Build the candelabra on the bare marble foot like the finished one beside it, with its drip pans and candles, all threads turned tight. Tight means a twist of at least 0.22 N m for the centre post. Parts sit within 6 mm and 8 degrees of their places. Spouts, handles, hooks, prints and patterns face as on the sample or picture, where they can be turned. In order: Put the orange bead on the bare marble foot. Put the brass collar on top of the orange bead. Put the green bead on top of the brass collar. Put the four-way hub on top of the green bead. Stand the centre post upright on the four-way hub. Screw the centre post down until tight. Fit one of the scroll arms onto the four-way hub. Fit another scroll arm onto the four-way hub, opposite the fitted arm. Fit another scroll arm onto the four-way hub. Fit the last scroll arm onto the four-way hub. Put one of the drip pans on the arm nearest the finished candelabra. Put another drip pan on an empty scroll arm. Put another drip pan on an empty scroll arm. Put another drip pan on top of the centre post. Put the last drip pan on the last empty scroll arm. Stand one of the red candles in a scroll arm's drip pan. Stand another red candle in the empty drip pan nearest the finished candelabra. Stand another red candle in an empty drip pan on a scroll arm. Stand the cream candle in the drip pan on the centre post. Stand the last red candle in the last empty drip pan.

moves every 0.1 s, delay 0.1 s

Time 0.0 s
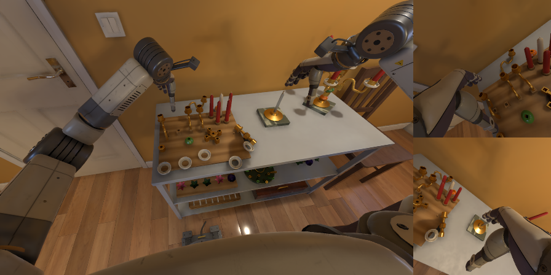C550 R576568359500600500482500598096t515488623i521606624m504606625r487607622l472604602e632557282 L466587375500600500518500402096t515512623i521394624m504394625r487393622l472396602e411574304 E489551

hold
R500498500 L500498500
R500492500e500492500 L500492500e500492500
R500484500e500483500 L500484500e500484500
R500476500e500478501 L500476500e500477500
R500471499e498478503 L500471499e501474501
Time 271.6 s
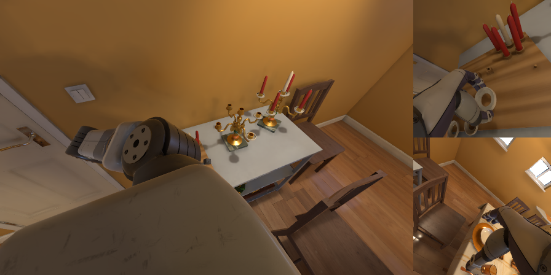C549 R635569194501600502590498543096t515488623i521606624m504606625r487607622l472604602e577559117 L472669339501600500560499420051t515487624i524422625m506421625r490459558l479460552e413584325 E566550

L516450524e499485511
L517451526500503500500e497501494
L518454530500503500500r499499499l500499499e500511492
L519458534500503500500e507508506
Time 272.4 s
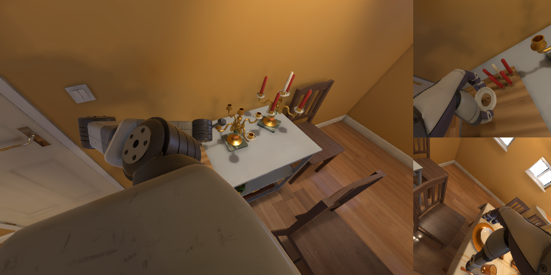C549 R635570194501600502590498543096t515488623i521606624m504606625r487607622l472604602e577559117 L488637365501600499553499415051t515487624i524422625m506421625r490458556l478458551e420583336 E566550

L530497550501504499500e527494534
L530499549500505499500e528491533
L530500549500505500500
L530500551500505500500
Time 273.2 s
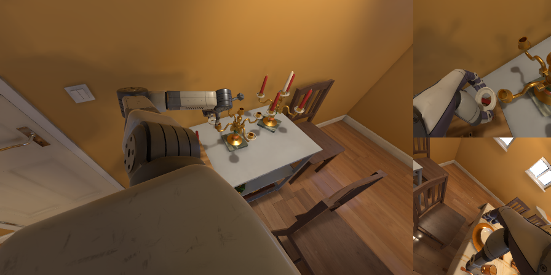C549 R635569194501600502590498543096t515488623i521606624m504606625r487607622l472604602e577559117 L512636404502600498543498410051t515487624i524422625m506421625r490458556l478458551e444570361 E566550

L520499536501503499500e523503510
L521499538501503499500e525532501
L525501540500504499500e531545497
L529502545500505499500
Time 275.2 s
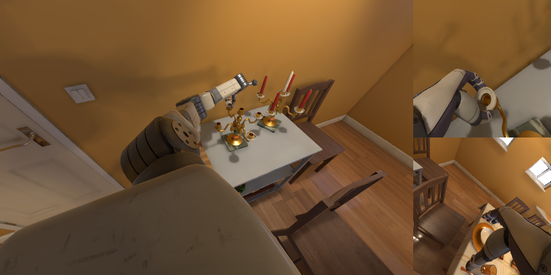C549 R635569194501600502590498543096t515488623i521606624m504606625r487607622l472604602e577559117 L537645447501600499530498405051t515487624i524422625m506421625r490458556l478458550e487589363 E566550

L500502500
hold
hold
L500504500
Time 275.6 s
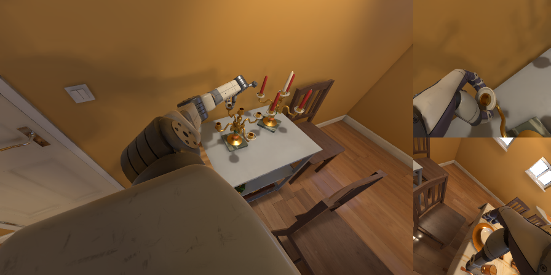C549 R635569194501600502590498543096t515488623i521606624m504606625r487607622l472604602e577559117 L537646447501600499530499405051t515487624i524422625m506421625r490458556l478458550e487589363 E566550

L500509499
L500513499
L500512499
hold
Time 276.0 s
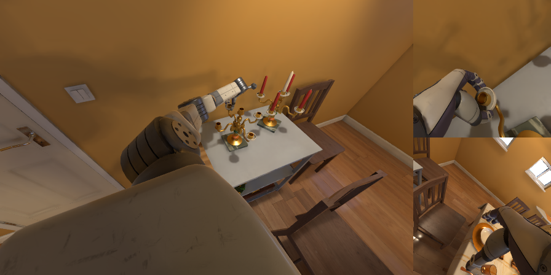C549 R635569194501600502590498543096t515488623i521606624m504606625r487607622l472604602e577559117 L537650447501600499530499405051t515487624i524422625m506421625r490458556l478458550e488591362 E566550

L500503500
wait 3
Lt500492500i500504500m500504499
L500500500t501500500i500501500m500501500
Lt500502500i500498500m500498500
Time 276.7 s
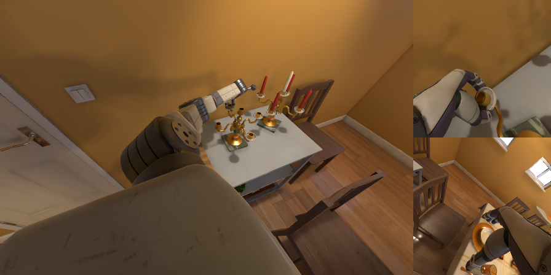C549 R635569194501600502590498543096t515488623i521606624m504606625r487607622l472604602e577559117 L537650447501600499530498405053t515489624i524421625m506421625r490458556l478458550e488591362 E566550

Lt500504500i500496500m500496500
Lt500508500i500489500m500489500r500501502l500501501
Li500491500m500491500r500502506l501502505
Lt500504500r500501505l500501504
Lm500499500l501502504
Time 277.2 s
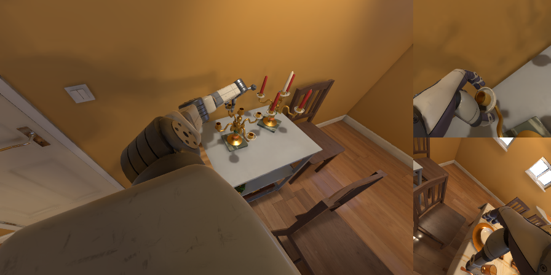C549 R635569194501600502590498543096t515488623i521606624m504606625r487607622l472604602e577559117 L537650447501600499530498405070t515496624i524411625m506411625r490459559l478460554e488591362 E566550

Lt500499500r500500502l501501504
Lr500500502l501501504
Lr500500502
Lr500500502
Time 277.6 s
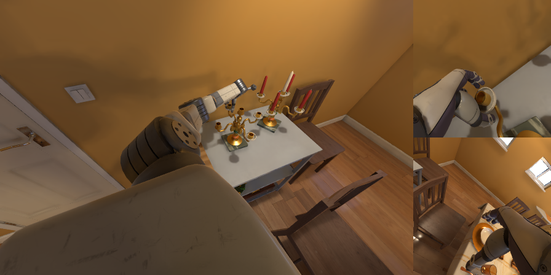C549 R635569194501600502590498543096t515488623i521606624m504606625r487607622l472604602e577559117 L537650447501600499530499405070t515496624i524411625m506410625r490459563l479461558e488591362 E566550

Lr500500502l500500501
L500497500t500501500i500499500m500499500r500500502
L500484499
L497470497500499500500r500501501
L488466484500496500500
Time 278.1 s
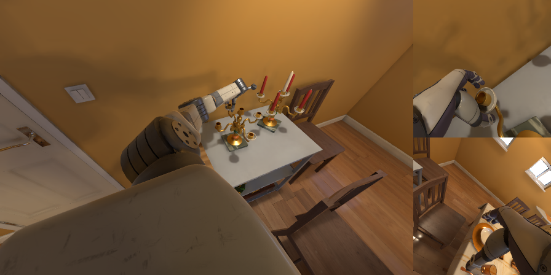C549 R635569194501600502590498543096t515488623i521606624m504606625r487607622l472604602e577559117 L537647446501600499530499405071t515496624i524410625m507410625r490459565l478461559e485589363 E566550

L478473469500492500500
L470482457500489501500e448491500
L467488452500487501500e448487499
L466493450499486500500
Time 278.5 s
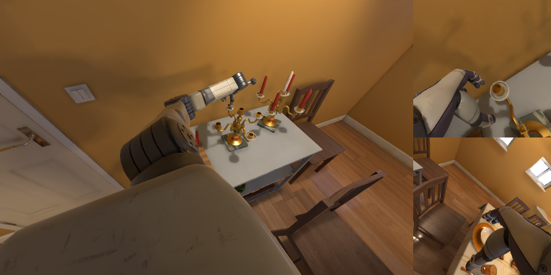C549 R635569194501600502590498543096t515488623i521606624m504606625r487607622l472604602e577559117 L529637434501600500541500409072t515496624i524410625m507410625r490460566l478461559e467586363 E566550

L466497450499486500500
L466501451499486500500
L467506451499487501500
L467512452499487501500
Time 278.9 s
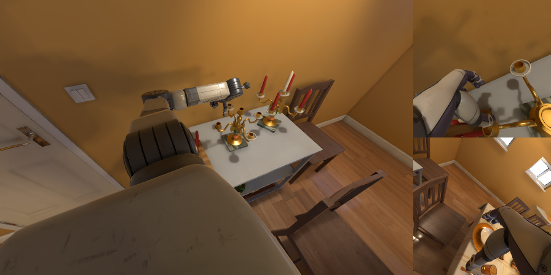C549 R635569194501600502590498543096t515488623i521606624m504606625r487607622l472604602e577559117 L516635415501600501557500418072t515496624i524410625m507410625r490460566l478461559e451580361 E566550

L467516452499487501500
L467521453499486500500
L468523454499486500500
L468525454499487500500e476517475
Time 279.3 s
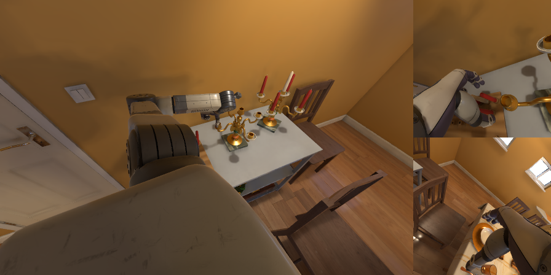C549 R635569194501600502590498543096t515488623i521606624m504606625r487607622l472604602e577559117 L503642397501600500570500429072t515496624i524410625m507410625r490460566l478461559e440585353 E566550

L469525454500488501500e477515474
L469524455500488501500e478515472
L469524455500487501500e478516470
L469524455499487500500e478514468
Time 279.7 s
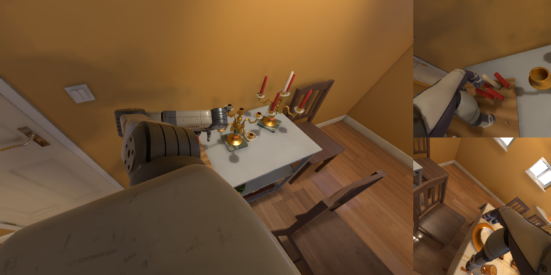C549 R635569194501600502590498543096t515488623i521606624m504606625r487607622l472604602e577559117 L491651379500600500581500442072t515496624i524410625m507410625r490460566l478461559e431591342 E566550

L469524455499488500500e478512467
L470524455500488500500e479510466
L469524454500488501500e480509464
L470524455500488501500e481507463
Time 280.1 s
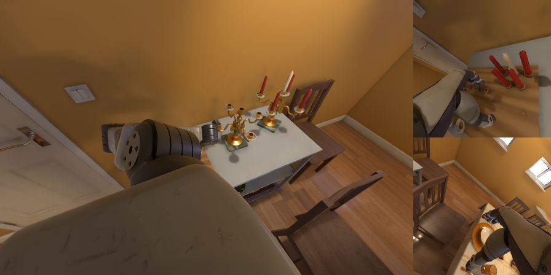C549 R635569194501600502590498543096t515488623i521606624m504606625r487607622l472604602e577558117 L479661361500600500590500456072t515496624i524410625m507410625r490460566l478461559e423595329 E566550

L470524455500488500500e482505462
L469524454500487500500e482503462
L469523455500487500500e483502459
L469524455499488500500e486507445
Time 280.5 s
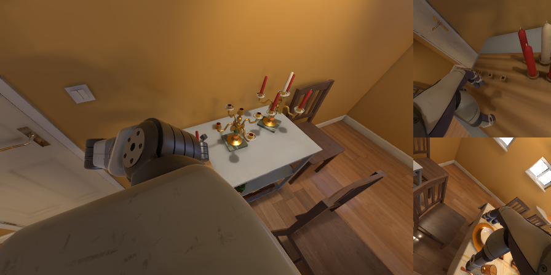C549 R635569194501600502590498543096t515488623i521606624m504606625r487607622l472604602e577559117 L466670343500600501596500472072t515496624i524410625m507410625r490460566l478461559e415597314 E566550

L470524456499488500500e491512429
L470524455500488501500e497512418
L471522456501488501500e500505426
L474520461500490500500
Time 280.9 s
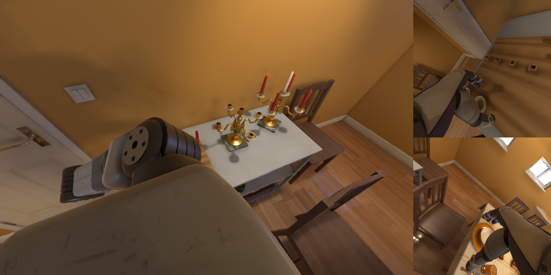C549 R635569194501600502590498543096t515488623i521606624m504606625r487607622l472604602e577559117 L454680326499600500599501488072t515496624i524410625m507410625r490460566l478461559e413600285 E566550

L479516469500491500500
L488509483
L495504494
hold
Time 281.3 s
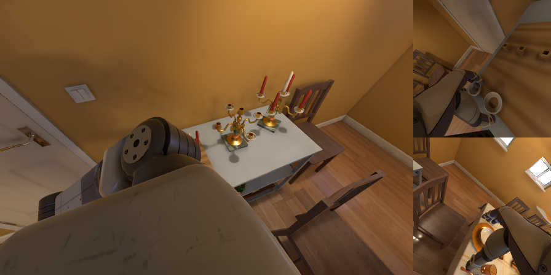C549 R635569194501600502590498543096t515488623i521606624m504606625r487607622l472604602e577559117 L447685316499600500600501498072t515496624i524410625m507410625r490460566l478461559e412598276 E566550

hold
hold
L501514500
L502527500499500500500
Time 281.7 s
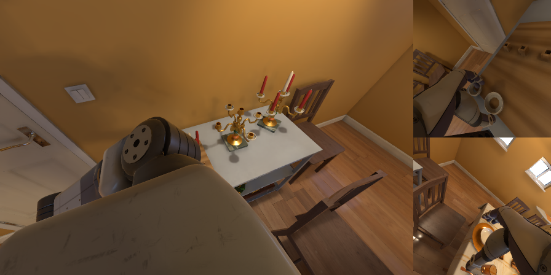C549 R635569194501600502590498543096t515488623i521606624m504606625r487607622l472604602e577559117 L447686316499600500600501498072t515496624i524410625m507410625r490460566l478461559e413599276 E566550

L502532499e511516505
L501525500
L500514500
L499505500
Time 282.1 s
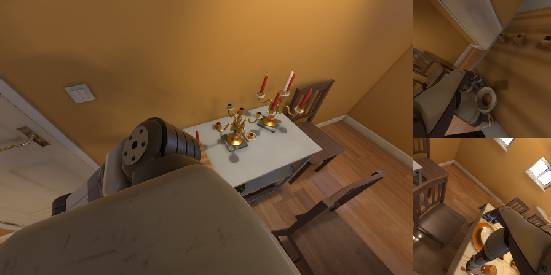C549 R635569194501600502590498543096t515488623i521606624m504606625r487607622l472604602e577559117 L448696315499600499600501498072t515496624i524410625m507410625r490460566l478461559e416604277 E566550

hold
L500500500
hold
Lt500494500i500505500m500505500
hold
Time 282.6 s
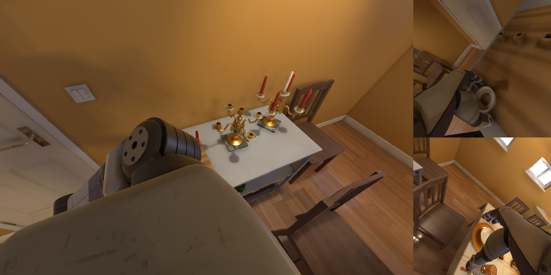C549 R635569194501600502590498543096t515488623i521606624m504606625r487607622l472604602e577559117 L448696315499600499600501498070t515495624i524411625m507411625r490460566l478461559e416604277 E566550

Li500505500m500505500
Lt500495500i500505500m500505500
Lt500495500i500505500m500505500
Li500505500m500505500
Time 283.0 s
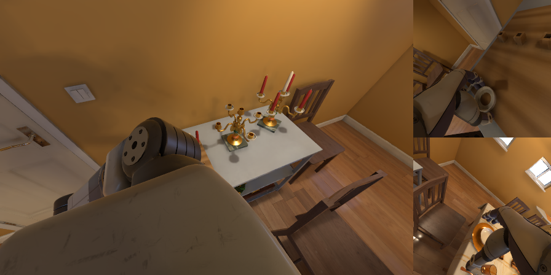C549 R635569194501600502590498543096t515488623i521606624m504606625r487607622l472604602e577559117 L448696316499600499600501498057t515489624i524417625m506417625r490460566l478461559e416604278 E566550

Lt500496500i500505500m500505500
Lt500501500i500505500m500501500
Lt500496500i499501500m500501500
Lt500490499i499502500m500503499r500499498l501499498
